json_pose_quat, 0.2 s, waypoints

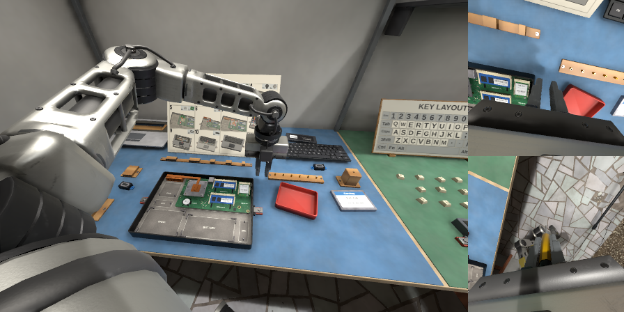R 289 -290 195, 0 0 -100, -39 -92 0, 16. L 469 203 53, 0 0 -100, 48 -88 0, 16. Base. Head 36 39. Camera 109 50 422, 63 46 -63, 59 -81 0
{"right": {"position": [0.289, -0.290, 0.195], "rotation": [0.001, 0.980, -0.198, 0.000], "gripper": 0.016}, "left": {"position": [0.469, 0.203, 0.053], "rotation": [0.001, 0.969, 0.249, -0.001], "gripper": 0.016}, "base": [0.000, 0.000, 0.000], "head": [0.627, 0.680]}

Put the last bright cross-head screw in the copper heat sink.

{"right": {"position": [0.290, -0.290, 0.195], "gripper": 0.000}, "left": {"position": [0.491, 0.177, 0.052], "rotation": [0.001, 0.923, 0.385, 0.000]}}
